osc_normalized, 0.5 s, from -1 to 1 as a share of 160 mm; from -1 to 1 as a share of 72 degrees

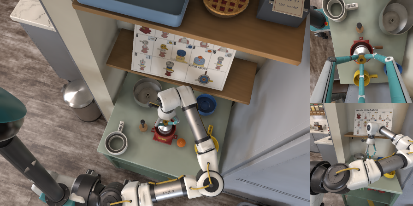R 490 -335 224, 0 0 -100, 80 -60 0, 23, tips 0 -17 199, 17 8 199, -16 10 199. Base. Camera 84 -379 1474, 37 9 -93, 23 -97 0

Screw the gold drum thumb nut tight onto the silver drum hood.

[-0.001, 0.004, -0.003, 0.001, 0.003, -0.801, 0.91, 0.000, 0.025, -0.015, -0.052, -0.013, -0.016, 0.031, -0.025, -0.021, 0.000, 0.000, 0.000]
